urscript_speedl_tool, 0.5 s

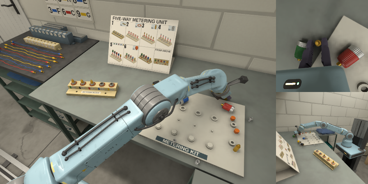R 403 563 514, 65 74 18, 26 1 -97, 20. Base. Camera 599, -4 70 71, 100 5 0

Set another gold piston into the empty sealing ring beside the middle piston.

speedl(in_tool([0.000, 0.000, 0.001, 0.00, 0.00, 0.00]), a=5)
rq_move(214)
set_base([0.000, 0.000, 0.000])
